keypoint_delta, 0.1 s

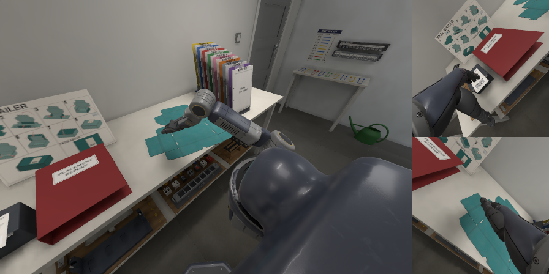R -107 400 445, 0 100 0, -78 0 63, 28, tips 55 104 74, 26 141 100, 5 153 102, -18 144 97, -40 123 85. L -495 360 15, 0 100 0, 48 0 -88, 96, tips 15 12 123, 21 -106 124, 4 -106 125, -13 -107 122, -28 -104 102. Base. Head -49 40. Camera 1331, 0 65 76, 100 0 0

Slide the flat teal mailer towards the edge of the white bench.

R500500500497500503504500497t500500500i500502497r500499501l500501500 L500500500500500500500500500 B499448483
